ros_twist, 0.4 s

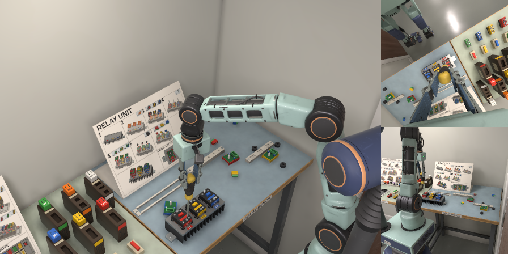R 442 217 279, 0 -1 -100, 15 99 -1, 31. Base. Camera -337 883 1382, 58 -49 -65, -62 -78 4

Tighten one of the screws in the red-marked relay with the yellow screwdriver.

twist: {linear: {x: -0.002, y: 0.001, z: -0.020}, angular: {x: -0.01, y: 0.00, z: -0.71}}
gripper: {position: 0.022}
cmd_vel: {linear: {x: 0.000, y: 0.000}, angular: {z: 0.000}}
